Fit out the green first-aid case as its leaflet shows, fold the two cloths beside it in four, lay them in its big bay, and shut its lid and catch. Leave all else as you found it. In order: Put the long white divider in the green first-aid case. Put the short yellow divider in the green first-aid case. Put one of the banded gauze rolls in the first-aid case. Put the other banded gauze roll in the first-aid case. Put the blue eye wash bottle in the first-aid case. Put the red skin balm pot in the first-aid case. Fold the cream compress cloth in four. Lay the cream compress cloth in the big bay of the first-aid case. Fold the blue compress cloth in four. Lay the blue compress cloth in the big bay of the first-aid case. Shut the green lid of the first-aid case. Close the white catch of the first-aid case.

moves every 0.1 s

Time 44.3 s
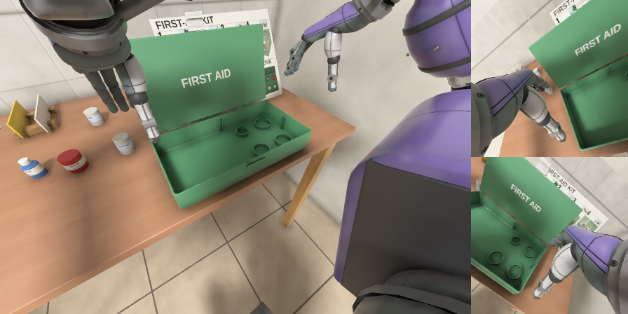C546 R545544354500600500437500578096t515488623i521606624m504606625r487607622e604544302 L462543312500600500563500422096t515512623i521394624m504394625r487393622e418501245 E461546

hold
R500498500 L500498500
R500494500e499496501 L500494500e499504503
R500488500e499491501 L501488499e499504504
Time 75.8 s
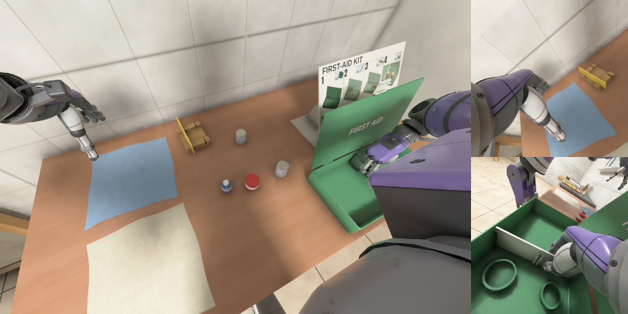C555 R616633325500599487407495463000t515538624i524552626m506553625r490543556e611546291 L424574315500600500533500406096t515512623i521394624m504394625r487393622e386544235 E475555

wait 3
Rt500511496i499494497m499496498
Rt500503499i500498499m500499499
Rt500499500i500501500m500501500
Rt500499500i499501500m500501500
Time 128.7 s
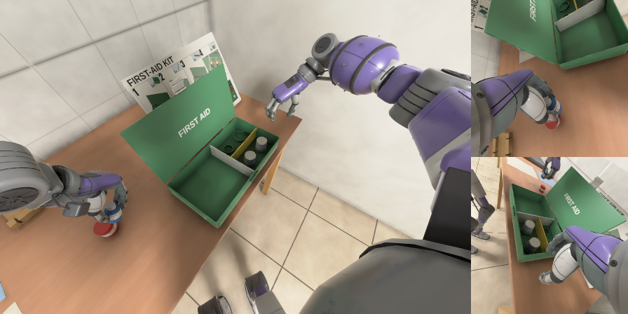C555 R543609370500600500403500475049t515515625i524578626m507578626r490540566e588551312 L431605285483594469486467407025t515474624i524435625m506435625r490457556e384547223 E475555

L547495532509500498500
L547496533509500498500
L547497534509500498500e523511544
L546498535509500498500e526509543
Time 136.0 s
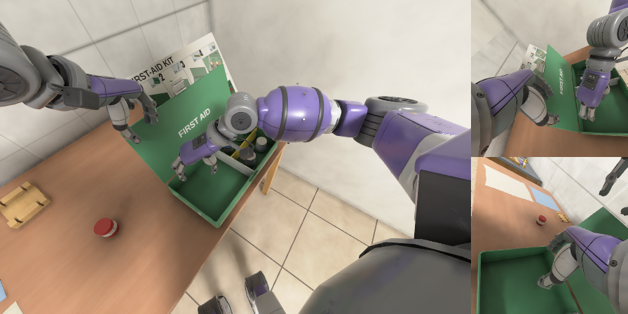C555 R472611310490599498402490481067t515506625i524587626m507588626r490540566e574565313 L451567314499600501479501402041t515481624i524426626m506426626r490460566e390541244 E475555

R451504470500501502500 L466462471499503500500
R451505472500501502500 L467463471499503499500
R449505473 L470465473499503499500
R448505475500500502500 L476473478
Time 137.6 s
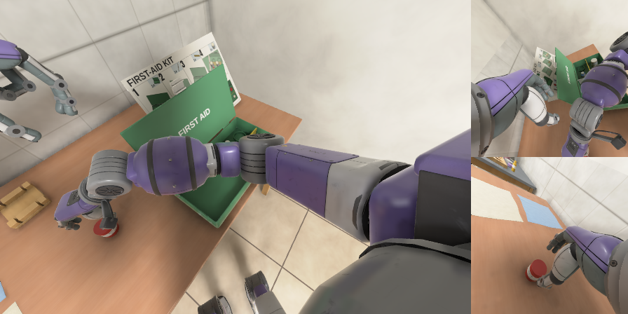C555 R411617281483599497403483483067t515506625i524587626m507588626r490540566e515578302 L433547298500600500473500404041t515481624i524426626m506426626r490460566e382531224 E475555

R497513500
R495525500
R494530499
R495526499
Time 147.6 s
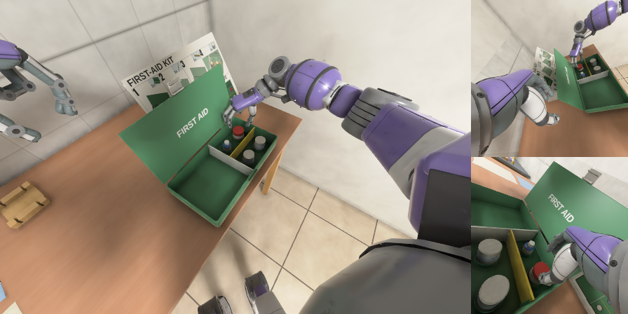C555 R505618368483599496403483483053t515514625i523580626m506584625r490540566e573562315 L433547298500600500473500404041t515481624i524426626m506426626r490460566e382531224 E475555

R514482454t500501500i500499500m500499500e551488479
R517488444t500506499i500496499m500498499r500500499e553484475
R517491443499500500500t499500500i501500500m500498500r500501500
R514493451t500499500r500501500
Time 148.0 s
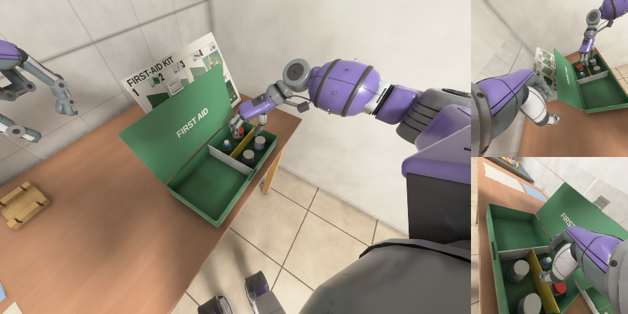C555 R512610346484599496403484484046t515517624i523577625m506581625r490540566e594556305 L433547298500600500473500404041t515481624i524426626m506426626r490460566e382531224 E475555

R510494462r500500501
R507497477
R503499492t500499500
hold
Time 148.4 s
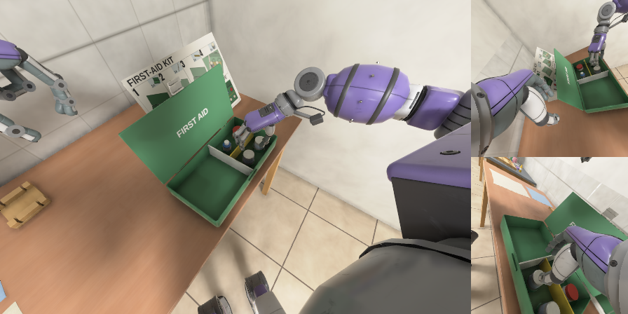C555 R515608335484599496403483484050t515515624i524579626m506580625r490540567e602551300 L433547298500600500473500404041t515481624i524426626m506426626r490460566e382531224 E475555

hold
hold
hold
B499500502
B497502508
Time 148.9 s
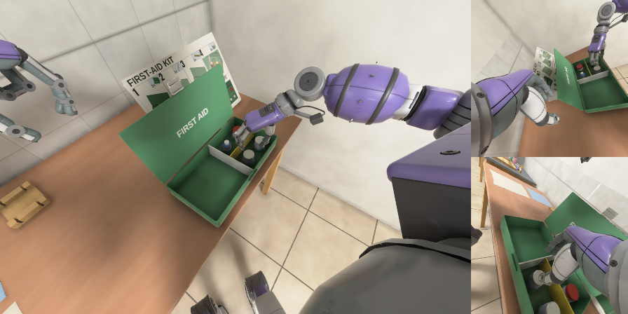C555 R515608335484599495403483484050t515514624i524579626m506580625r490540567e602551300 L433547298500600500473500404041t515481624i524426626m506426626r490460566e382531224 E475555

B493505519
B488508531
B483511542
B479513552
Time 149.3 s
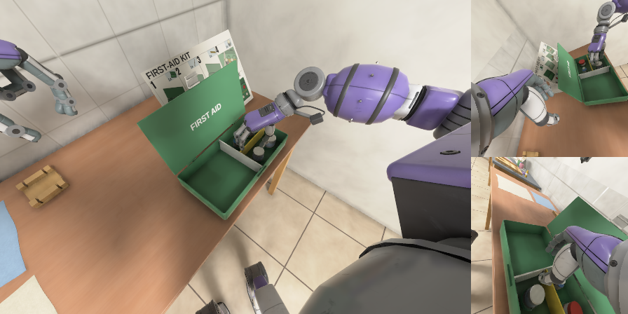C555 R515608335484599495403483484050t515514624i524579626m506580625r490540567e602551300 L433547298500600500473500404041t515481624i524426626m506426626r490460566e382531223 E475555

B476515560
B472517569
R500500499 B470518574
B469518577
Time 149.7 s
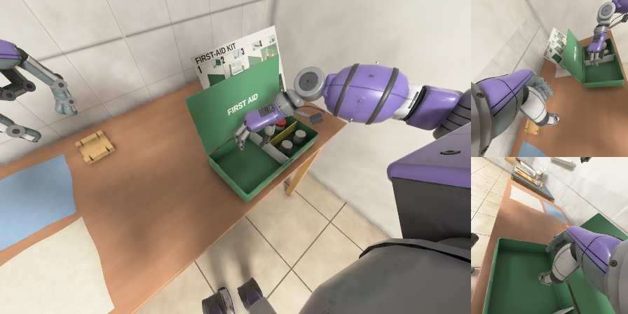C555 R515608335484599495403483484050t515514624i524579626m506580625r490540567e602551300 L433547298500600500473500404041t515481624i524426626m506426626r490460566e382531224 E475555

B468519579
B468519579
B469518579
B470518576
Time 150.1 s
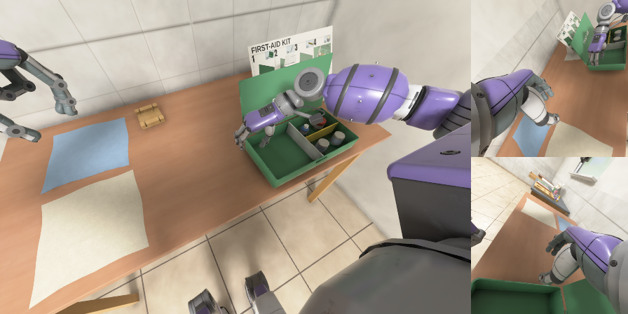C555 R515608335484599495403483484050t515514624i524579626m506580625r490540567e602551300 L433547298500600500473500404041t515481624i524426626m506426626r490460566e382531224 E475555

B471517572
B474516565
B477514556
B481512548
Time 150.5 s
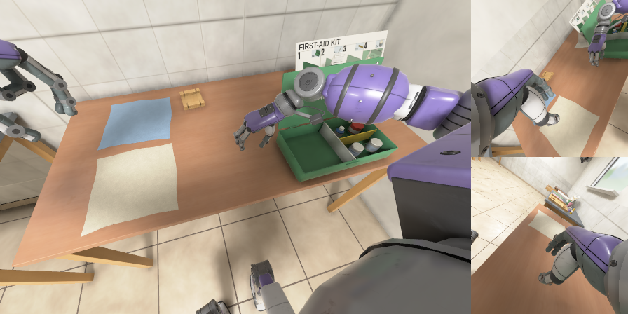C555 R515608335484599495403483484050t515514624i524579626m506580625r490540567e602551300 L433547298500600500473500404041t515481624i524426626m506426626r490460566e382531224 E475555

B485509538
B490506527
B494504515
hold
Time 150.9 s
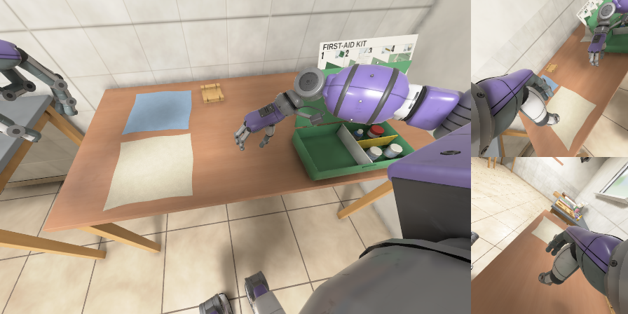C555 R515608335484599495403483484050t515514624i524579626m506580625r490540567e602551300 L433547298500600500473500404041t515481624i524426626m506426626r490460566e382531224 E475555

hold
hold
hold
hold
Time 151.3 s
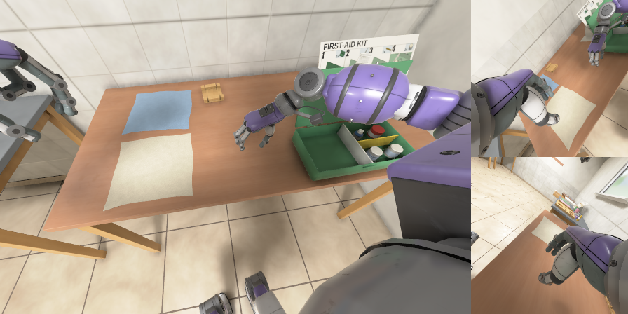C555 R515608335484599495403483484050t515514624i524579626m506580625r490540567e602551300 L433547298500600500473500404041t515481624i524426626m506426626r490460566e382531224 E475555

R489502501500508499500 L495511505500498500500t500502500i500498500m500498500
R476506502499517498500 L490524511500496500500t500505500i500495500m500495500
R465508502498523497500 L485536516500494500500
R460508502498527497500 L482541519500493500500t500503500
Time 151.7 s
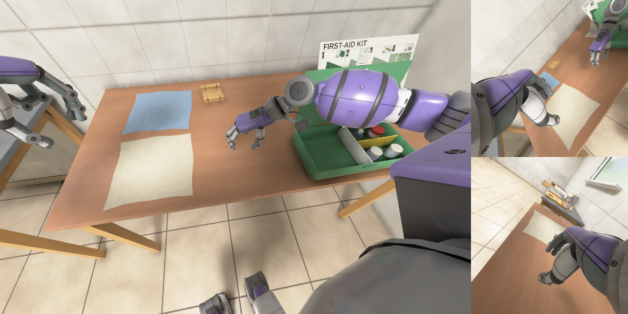C555 R506610336486599497401486504050t515514624i524579626m506580625r490540567e599554302 L429556302500600500478500402048t515485624i524422626m506422626r490460566e382535223 E475555

R457508503499530497500 L481544520500493500500
R454509503499532497500e468530511 L481547522500493500500
R452509504499533497500 L480549522501492500500
R453509504499532497500 L480547522501492500500
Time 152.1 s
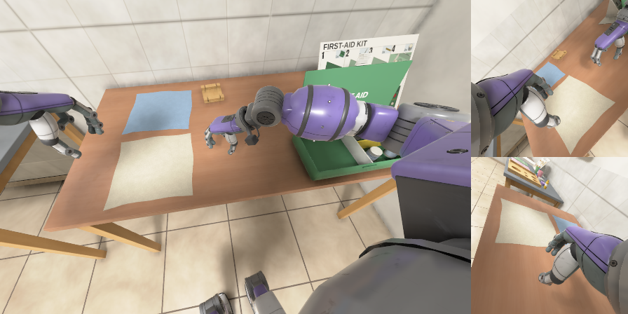C555 R487614338490600499412492547050t515514624i524579626m506580625r490540567e586565307 L421575311500600500489500401050t515486624i524421625m506421626r490460566e383543223 E475555

R453510504499533497500 L480548522501492500500
R453510505499534497500 L480548522500492501500e505517509
R453510505499533496500 L480548522500492501500e506516510
R455510504499532496500 L481546522501492500500
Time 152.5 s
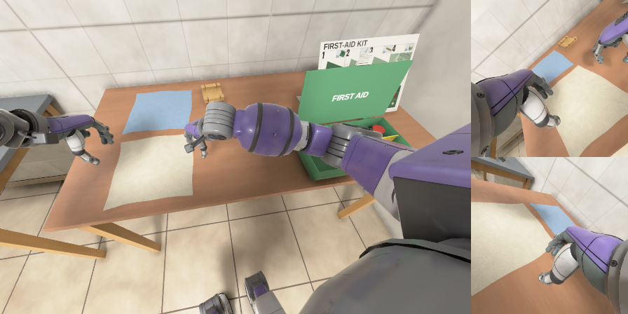C555 R468618340494600500443496582050t515514624i524579626m506580625r490540567e560579309 L413595320500600499500499400050t515486624i524421625m506421626r490460566e385551226 E475555

R456510503499532496500 L480548522501492500500
R460513502499530496500 L480548522501492500500
R470519502500522497500 L482546521501492501500
R482525501500512498500e469503490 L484544518501493501500
